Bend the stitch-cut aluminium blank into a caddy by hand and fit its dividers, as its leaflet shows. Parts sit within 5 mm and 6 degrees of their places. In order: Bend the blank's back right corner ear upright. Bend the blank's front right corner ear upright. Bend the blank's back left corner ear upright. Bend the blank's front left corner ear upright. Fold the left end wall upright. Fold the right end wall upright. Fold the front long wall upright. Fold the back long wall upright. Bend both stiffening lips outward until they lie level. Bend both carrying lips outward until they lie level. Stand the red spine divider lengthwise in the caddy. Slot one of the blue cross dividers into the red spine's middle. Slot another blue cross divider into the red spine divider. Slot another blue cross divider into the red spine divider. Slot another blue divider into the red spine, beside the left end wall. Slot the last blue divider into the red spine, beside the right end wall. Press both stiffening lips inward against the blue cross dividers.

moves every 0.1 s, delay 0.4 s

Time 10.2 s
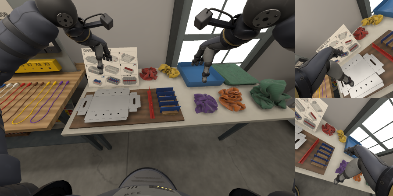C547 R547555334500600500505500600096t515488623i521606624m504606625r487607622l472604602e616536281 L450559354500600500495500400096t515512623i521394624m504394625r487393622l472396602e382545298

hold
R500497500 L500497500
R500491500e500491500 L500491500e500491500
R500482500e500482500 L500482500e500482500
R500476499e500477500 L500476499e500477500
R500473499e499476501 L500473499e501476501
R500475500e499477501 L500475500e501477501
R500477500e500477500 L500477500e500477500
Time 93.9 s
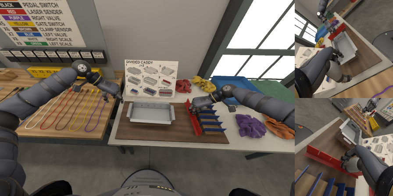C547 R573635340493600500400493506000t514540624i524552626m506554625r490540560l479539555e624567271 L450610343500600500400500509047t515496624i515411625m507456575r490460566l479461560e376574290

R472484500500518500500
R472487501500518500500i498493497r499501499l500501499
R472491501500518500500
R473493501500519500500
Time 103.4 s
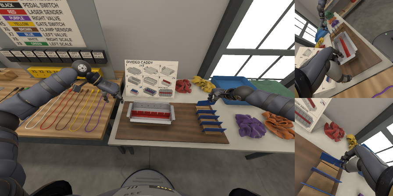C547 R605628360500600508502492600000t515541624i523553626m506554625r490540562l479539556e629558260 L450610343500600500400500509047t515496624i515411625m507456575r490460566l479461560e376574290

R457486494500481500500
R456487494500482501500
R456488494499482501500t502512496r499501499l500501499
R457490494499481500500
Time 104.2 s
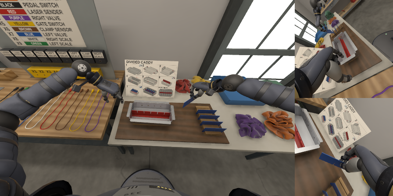C547 R568615356497600506450493586000t515541625i524552625m506554625r490541557l478541552e627553267 L450610343500600500400500509047t515496624i515411625m507456575r490460566l479461560e376574290

R457500494500482500500e483502525
R457500494500481500500e481503525
R457501494500481501500e479504526
R457502494500482500500e476505526
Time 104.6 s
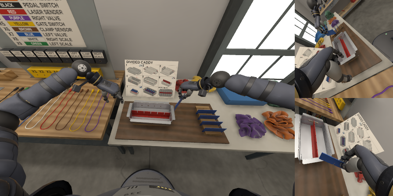C547 R549614353495600505428493569000t515541625i524552625m506554625r490542556l478542551e622553276 L450610343500600500400500509047t515496624i515411625m507456575r490460566l479461560e376574290

R456500495500482500500e475506526
R457501494499482500500e473508525
R457500494500482501500e470506525
R460502494500483501500
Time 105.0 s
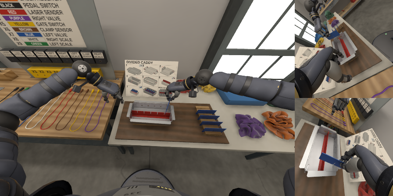C547 R530615351494600504411493546000t515541625i524552625m506554625r490542556l478542551e614554287 L450610343500600500400500509047t515496624i515411625m507456575r490460566l479461560e376574290

R466504495500485500500
R479508497500491500500
R491511499
R499508500
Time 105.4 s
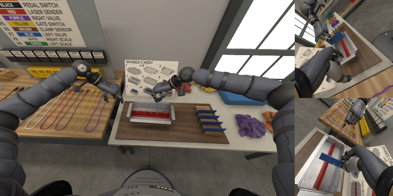C547 R511615349493600502402493520000t515541625i524552625m506554625r490542556l478542551e602556298 L450610343500600500400500509047t515496624i515411625m507456575r490460566l479461560e376574290

hold
hold
Rt503512496r500501500
hold
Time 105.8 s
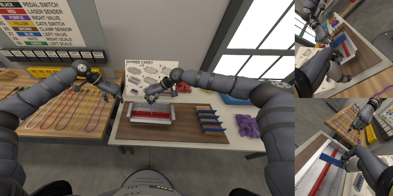C547 R503618348493600500401493509000t515541625i524552625m506554625r490542556l478542551e595560303 L450610343500600500400500509047t515496624i515411625m507456575r490460566l479461560e376574290

R500502501497505501500
R500506502495509501500
R501513501496507500500
R500518500
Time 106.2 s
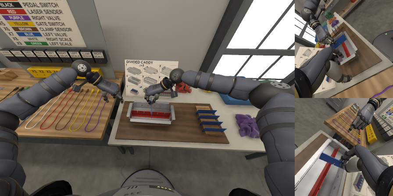C547 R503619348493600501401493510000t515541625i524552625m506554625r490543556l478542551e595560303 L450610343500600500400500509047t515496624i515411625m507456575r490460566l479461560e376574290

R500521500e497508501
R500521500e498508500
R500516500e498508500
R500512500e500506499
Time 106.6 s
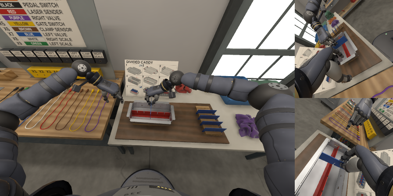C547 R503622348492600496402493518000t515541625i524552625m506554625r490543556l478542551e594562303 L450610343500600500400500509047t515496624i515411625m507456575r490460566l479461560e376574290

R500511500e500505499
R500511500
R500510500
R500510500
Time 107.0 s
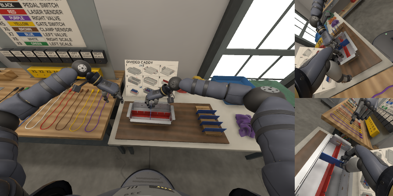C547 R503631349492600496402493519000t515541625i524552625m506554625r490543556l478542551e593566303 L450610343500600500400500509047t515496624i515411625m507456575r490460566l479461560e376574290

R500506500
hold
hold
Rt502509497i499495498m500496498
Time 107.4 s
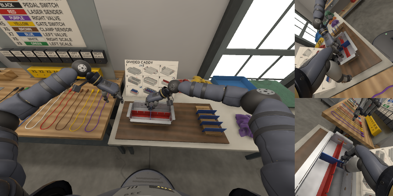C547 R503635349492600496402493519000t515541625i524552625m506554625r490543556l478542551e593568304 L450610343500600500400500509047t515496624i515411625m507456575r490460566l479461560e376574290

R500499500t501503499i500498499m500499499
R500498500t500499500i500501500m500501500
R500495500t500498500i500502500m500502500
R500484500t500497500i500503500m500503500
R503474500500501500500t500496500i500504500m500504500
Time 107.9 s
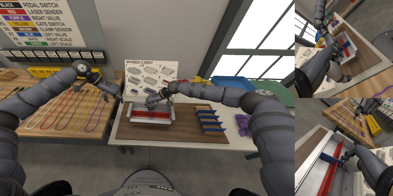C547 R503636349492600496402493519000t515541625i524552625m506554625r490543556l478542551e592569304 L450610343500600500400500509047t515496624i515411625m507456575r490460566l479461560e376574290

R515473499500506500500t500490500i500510500m500509500r500499502l501498502e516481493
R529478500500511500500m500507500r500498506l500499503e527479485
R539488501500515500500t500494500i499507500r500499504l500499504e532483479
R544496501500517499500r500499503l500499503
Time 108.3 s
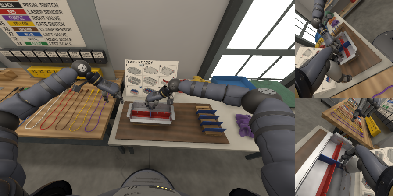C547 R503632349492600496402493519003t515538625i524555625m506557625r490543556l478542551e593568303 L450610343500600500400500509047t515496624i515411625m507456575r490460566l479461560e376574290

R545500501500518499500r500500502l501498504
R545501500501518499500
R545500500501518499500r500500502l501499503
R545500501500518500500r500500502e524493472
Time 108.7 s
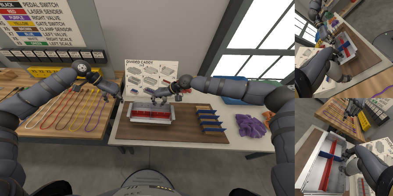C547 R516624349492600498407493536020t515529625i524564625m506564625r490541561l478541554e603559298 L450609343500600500400500509047t515496624i515411625m507456575r490460566l479461560e376574290

R545501501500518500500r500500502l500500502e521493472
R545502501500518499500r500500502
R545503501500518499500
R545503502501518499500r500499501
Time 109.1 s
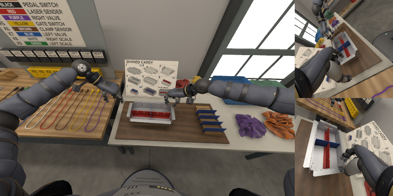C547 R536624349493600501420494560021t515529625i523565625m506564625r490541563l479539558e615556285 L450610343500600500400500509047t515496624i515411625m507456575r490460566l479461560e376574290

R545505501501518499500
R545506501500518499500
R545507501500518499500
R545507501500518499500e508500481
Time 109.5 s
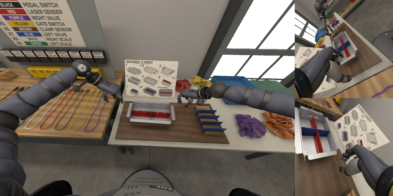C547 R556625349494600503440494579021t515529625i523565625m506564625r490541565l478539560e624555273 L450610343500600500400500509047t515496624i515411625m507456575r490460566l479461560e376574290

R545507501501518499500
R545507501501518499500
R545508501500518499500
R544507501500517499500
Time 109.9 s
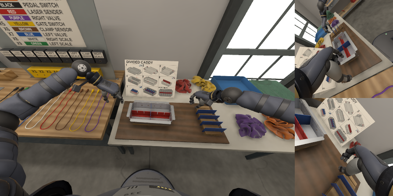C547 R576628349496600505463494593021t515529625i523565625m506564625r490540566l478539560e629557262 L450610343500600500400500509047t515496624i515411625m507456575r490460566l479461560e376574290

R540510501500516499500
R533513501501514499500
R520514501501508499500
R507513500
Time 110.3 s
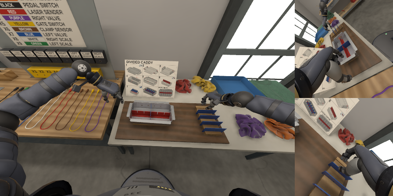C547 R595631349498600506489494599021t515529625i523565625m506564625r490540566l478539560e631557254 L450610343500600500400500509047t515496624i515411625m507456575r490460566l479461560e376574290

R500508500
hold
hold
hold
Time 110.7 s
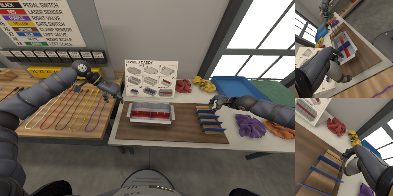C547 R607637349500600507505493600021t515529625i523565625m506564625r490540566l478539560e632559252 L450610343500600500400500509047t515496624i515411625m507456575r490460566l479461560e376574290

R499506499t500507499i500495500m500496500
R499512498
R499514498t500506500i500495500m500496500
R499512499t500504500i500494500m500495500
R499507500t500503500i500495500
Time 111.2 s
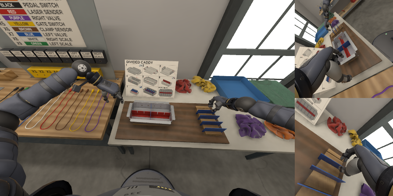C547 R607638349500600507505493600021t515529625i523565625m506564625r490540566l478539560e631560252 L450610343500600500400500509047t515496624i515411625m507456575r490460566l479461560e376574290

Rt500504500i500494500m500495500
Rt500504500i500494500m500495500
Rt500504500i500495500m500495500
Ri500497499m500495500
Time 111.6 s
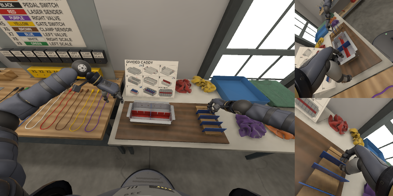C547 R607643349501600507505493600009t515535624i523559626m506560625r490540566l478539560e631561254 L450610343500600500400500509047t515496624i515411625m507456575r490460566l479461560e376574290

Rt500504498i499497498m500499499
Rt501509496i499496498m500499498r500501498l501501498
R500499500t501513495i499494498m499498497r500500497
R500491500t501511496m499497498l501500497
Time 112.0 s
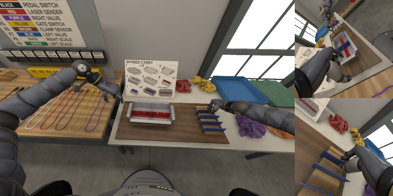C547 R607644349501600507505493600000t515539625i524553626m506554625r490540566l478539560e631561254 L450610343500600500400500509047t515496624i515411625m507456575r490460566l479461560e376574290

R500480500r500500497l501500497e502491496
R498465499500499500500r500500497
R493456499500497500500r500500497l500500498
R477463499499491500500m500496498r500500497l500500498
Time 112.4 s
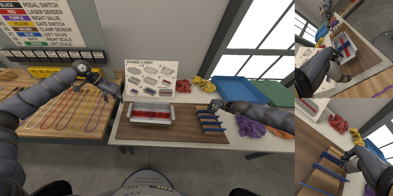C547 R607644349501600507505493600000t515540624i524553626m506554625r490541564l479539558e631561254 L450610343500600500400500509047t515496624i515411625m507456575r490460566l479461560e376574290

R461475500499485500500
R453483500500482500500r500501497l500501498
R452485500500482500500
R452484499500482500500
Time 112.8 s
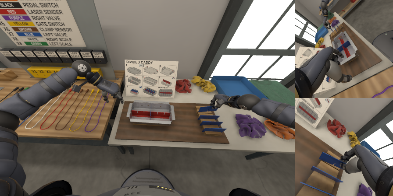C547 R605631349500600508503492600000t515540624i524552626m506554625r490540561l479539555e632557250 L450610343500600500400500509047t515496624i515411625m507456575r490460566l479461560e376574290

R452484499500481500500r499501499l500501498e494492520 Le500500500
R452486499499481501500e491491524
R452488499499482501500e490494525
R452492499500482500500i498494497r500501499l500501499e488496527
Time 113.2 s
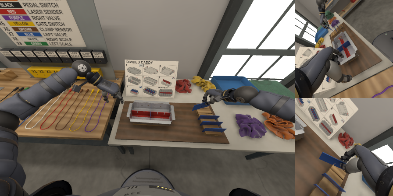C547 R587622349499600507479493598000t515540624i524552626m506554624r490541558l479540553e631556254 L450610343500600500400500509047t515496624i515411625m507456575r490460566l479461560e376574290

R452495499500481500500e487495527
R452497499500481501500 Le500501500
R452499499500482501500
R452500500500482500500
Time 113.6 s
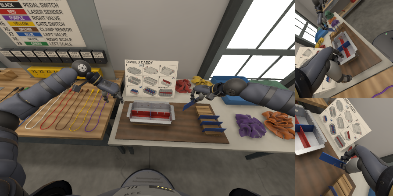C547 R566615349497600506453494588000t515540624i524552626m506554624r490542557l478541551e628553264 L450610343500600500400500509047t515496624i515411625m507456575r490460566l479461560e376574290

R453502499500482500500
R452500499500482501500
R452500499500482501500
R452500499500481500500
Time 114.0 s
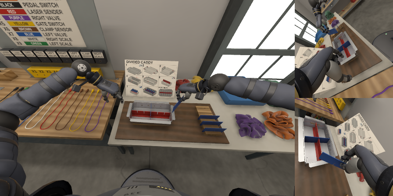C547 R545614349495600505430493571000t515540624i524552625m506554625r490542556l478542550e621551277 L450610343500600500400500509047t515496624i515411625m507456575r490460566l479461560e376574290

R452501499500481500500
R452501500500482500500e465508528
R453501500500482500500e464506525
R456502499500483501500e462508523
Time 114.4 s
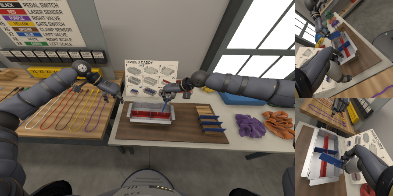C547 R524614349494600503413493550000t515540624i524552625m506554625r490542556l478542550e611553290 L450610343500600500400500509047t515496624i515411625m507456575r490460566l479461560e376574290

R462505499500486501500
R477508499500491500500
R491510500
R499508500
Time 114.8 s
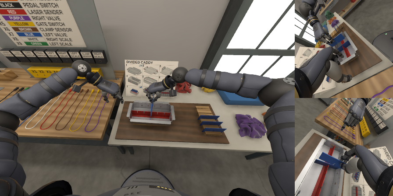C547 R503615349494600501403494523000t515540624i524552625m506554625r490542556l478542550e595556303 L450610343500600500400500509047t515496624i515411625m507456575r490460566l479461560e376574290

R501503499501500501500t502510497i498494498r500501500
hold
R500499500
hold
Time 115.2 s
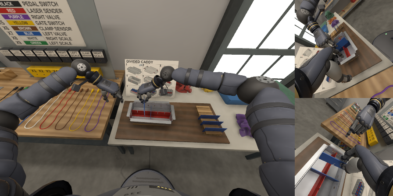C547 R492617349494600500401494509000t515540624i524552625m506554625r490542556l478542550e586559308 L450609343500600500400500509047t515496624i515411625m507456575r490460566l479461560e377573290

hold
R500502501499505502500
R500505502498509504500
R501512501498506503500
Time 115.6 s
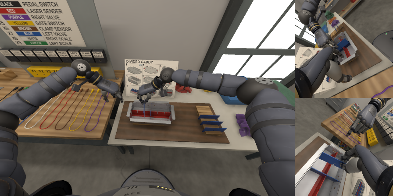C547 R492618349493600501401493509000t515540624i524552625m506554625r490543556l478542550e586560308 L450609343500600500400500509047t515496624i515411625m507456575r490460566l479461560e376574290

R501519500
R500522500
R500521500
R500516500
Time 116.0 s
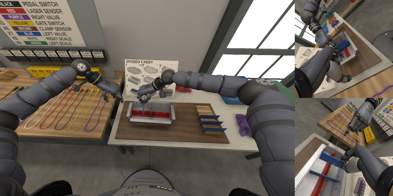C547 R491619350490600500402490516000t515540624i524552625m506554625r490543556l478542550e587561307 L450609343500600500400500509047t515496624i515411625m507456575r490460566l479461560e376573290

R500512500e498503500
R500511500
R500511500
R500512500
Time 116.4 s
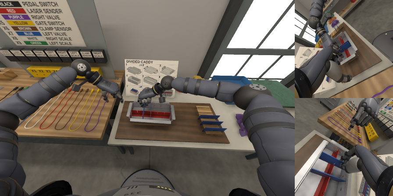C547 R492629349489599499402490517000t515540624i524552625m506554624r490543556l478542550e586566307 L450609343500600500400500509047t515496624i515411625m507456575r490460566l479461560e376573290

R500510500
hold
hold
R500500500
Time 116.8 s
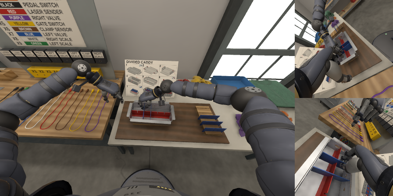C547 R492634350489599499402490517000t515540624i524552625m506554625r490543556l478542550e586569307 L450610343500600500400500509047t515496624i515411625m507456575r490460566l479461560e376574290

hold
Rt502508497i498495498m500497499
R500499500t501503499i499498499m500499499
Rt500499500i500501500m500501500
R500497500t500498500i501502500m500502500
R500494500t500497500i500503500m500503500
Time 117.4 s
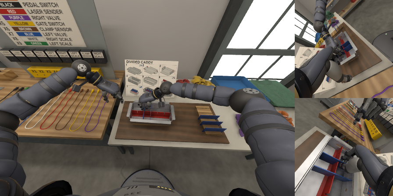C547 R492636350489599499402490517000t515540624i523552625m506554625r490543556l478542550e585571307 L450609343500600500400500509047t515496624i515411625m507456575r490460566l479461560e376574290

R500485500t500496500i500504500m500504500
R503475500500501500500t500492500i500511500m500508500r500498503l500498504
R516473498500506500500t500493500r500497504l500499503e519477494
R532478497500512499500i500507500r500498506l501498506
R544487496500515499500t500497500m500502500l501499502
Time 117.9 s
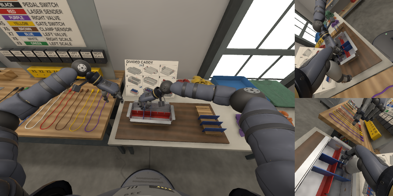C547 R492634350489599499402490517003t515537624i524555625m506556625r490543556l478542550e585570307 L450609343500600500400500509047t515496624i515411625m507456575r490460566l479461560e376574290

R549496495499517500500r500500502l501498503
R550500495499518500500r500500502l501499503
R550501496500518499500m500501501r500500502e534487472
R549501496500518499500r500500502l500500502
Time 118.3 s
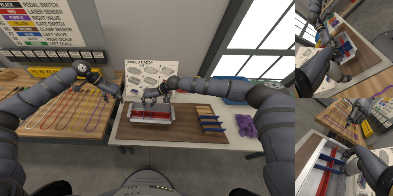C547 R501624349490600501405490529019t515530624i524565625m506564625r490540561l478540555e593562304 L450610343500600500400500509047t515496624i515411625m507456575r490460566l479461560e377574290

R549500496500518499500r500500502
R550500495499518499500r500500502l500500501
R550501496499518499500
R550502496500518499500
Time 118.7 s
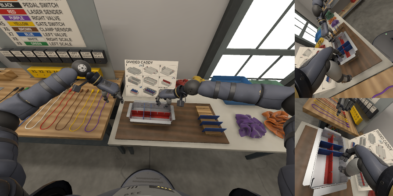C547 R523624347491600503416491553021t515529624i524565625m506565625r490540564l479539558e609556292 L450610343500600500400500509047t515496624i515411625m507456575r490460566l479461560e376574290

R550503496500518499500e521500465
R549504495500518499500e516499466
R549505496500518499500
R550507496500518499500
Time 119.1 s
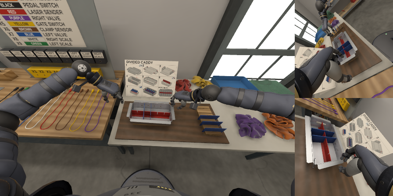C547 R544625344493600505434492574021t515529624i524565625m506565626r490540566l479539559e621556277 L450610343500600500400500509047t515496624i515411625m507456575r490460566l479461560e376574290

R550508496499519499500
R550508496499518499500
R550508496500518499500
R550508496500518499500
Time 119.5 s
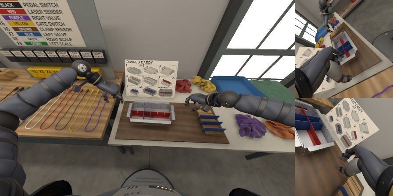C547 R566626342495600507456492590021t515529624i524565625m506565626r490540566l479539559e629556261 L450610343500600500400500509047t515496624i515411625m507456575r490460566l479461560e376574290

R549508496500518499500
R544510497500516499500
R536513497500513499500
R521514498500508500500
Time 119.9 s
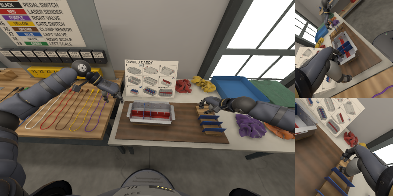C547 R588630340498600507482493598021t515529624i524565625m506565626r490540566l479539559e632558248 L450610343500600500400500509047t515496624i515411625m507456575r490460566l479461560e376574290

R507514499500503500500
R500508500
hold
R500500500
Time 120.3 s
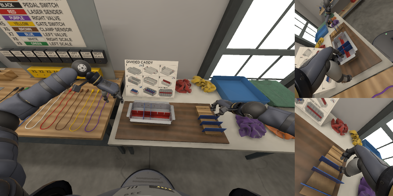C547 R606635338500600507504493600021t515529624i524565625m506565626r490540566l479539559e633558242 L450610343500600500400500509047t515496624i515411625m507456575r490460566l479461560e376574290

hold
R500501500t500503500i500496500m500495500
R499507499t500504500i500495500m500494500
R499513498i500495500m500494499
R500514499t500504501i500494500m500494500
R500512500t500503500i500495500m500494500
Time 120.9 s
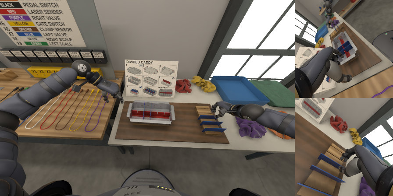C547 R607638338500600507505493600021t515529624i524565625m506565626r490540566l479539559e633559242 L450610343500600500400500509047t515496624i515411625m507456575r490460566l479461560e376574290

R499507500t500504500i500494500m500495500
Rt500506500i500494500m500494500
Ri500495500
Rt500505500m500497500
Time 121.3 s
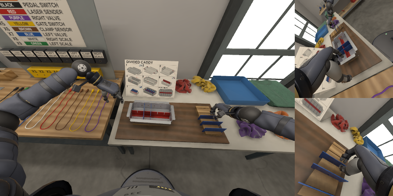C547 R607642338500600507505493600011t515533624i524559626m506558625r490540566l479539559e633560244 L450610343500600500400500509047t515496624i515411625m507456575r490460566l479461560e376574290

Rt500503499i499498499m500498499
Rt501508497i499496498m499496497r500500499l500501499
Rt501512495i498494497m499494496r500500497l501500497
R500498500
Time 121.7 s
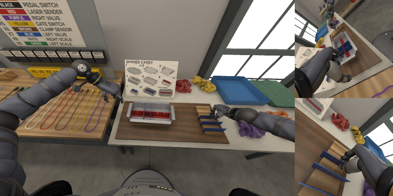C547 R606644338500600507505493600000t515537625i524553626m506552626r490540566l479539559e633560244 L450610343500600500400500509047t515496624i515411625m507456575r490460566l479461560e376574290

R500490500t501512496r500500497l501500497
R500480500i499494498r500500497l501500497
R498466500500499500500
R494457500500497500500r500500497l500500498
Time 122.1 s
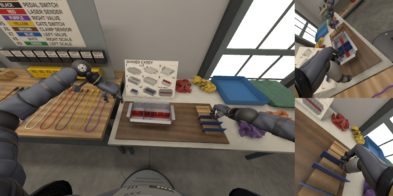C547 R606644338500600507505493600000t515538624i524552625m506551625r490541565l479539558e633560244 L450610343500600500400500509047t515496624i515411625m507456575r490460566l479461560e376574290

R481464501500491500500
R468478503500485500500r500501497l500501498
R462486504500482500500e499495514 Le500500500
R461487504499481500500
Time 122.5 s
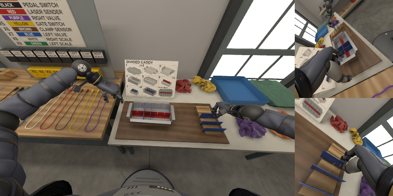C547 R606636338500600507505493600000t515539624i524551625m506551625r490540561l480539555e633559241 L450610343500600500400500509047t515496624i515411625m507456575r490460566l479461560e376574290

R461486504500481500500r499501498l500501499
R461488502500482500500
R462488502500482501500
R462488503500481501500r500501499l500501499
